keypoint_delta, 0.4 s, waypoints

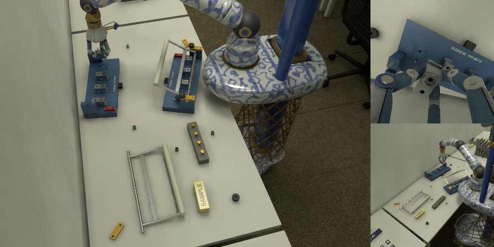R -379 1021 1209, -1 100 -1, 0 -1 -100, 24, tips 0 -24 148, 14 12 147, -13 12 147. Base. Camera 1158, 0 78 62, 100 0 0

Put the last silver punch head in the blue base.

R492551530495499486499500516t500525489i498485496m504483495 B500500500
